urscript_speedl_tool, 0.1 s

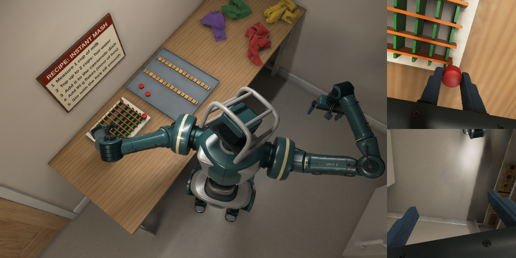R 547 1218 601, 0 100 0, -96 0 27, 110. L -489 1493 551, 0 100 -1, 79 -1 -61, 29. Base. Camera 2379, -3 91 40, 100 3 0

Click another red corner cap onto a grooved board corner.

speedl(in_tool([0.000, 0.000, 0.000, 0.00, 0.00, 0.00]), a=5) # right
rq_move(0) # right
speedl(in_tool([0.002, -0.002, 0.023, 0.04, -0.01, 0.00]), a=5) # left
rq_move(255) # left
set_base([0.000, 0.000, 0.00])
